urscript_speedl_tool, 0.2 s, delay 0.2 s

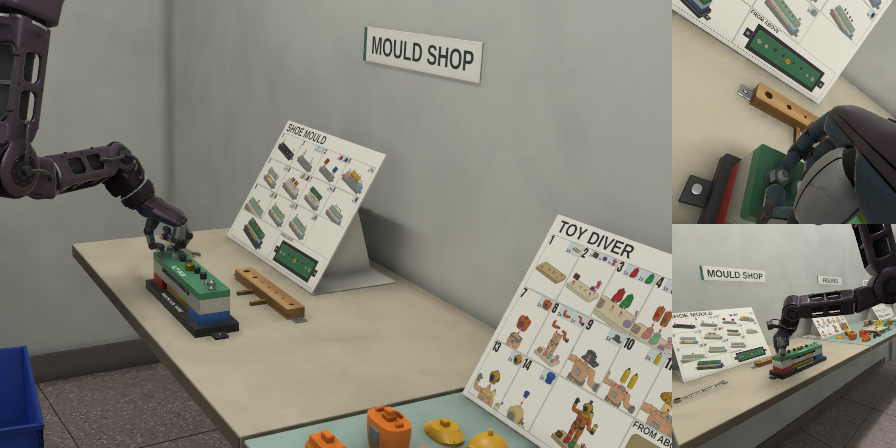R -292 518 1629, 2 100 3, 98 -2 19, 8, tips 16 25 91, 15 52 92, 5 37 54, -9 36 48, -18 35 44. Base. Camera 594, 1 27 96, 100 -4 0

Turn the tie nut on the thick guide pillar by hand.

speedl(in_tool([0.001, 0.001, -0.015, 0.00, 0.00, 0.00]), a=5)
rq_move(220)
set_thumb([0.000, 0.000, 0.000])
set_index([0.000, 0.000, 0.000])
set_middle([0.000, 0.002, 0.021])
set_ring([0.001, -0.011, 0.016])
set_little([-0.002, -0.005, 0.015])
set_base([0.000, 0.000, 0.00])
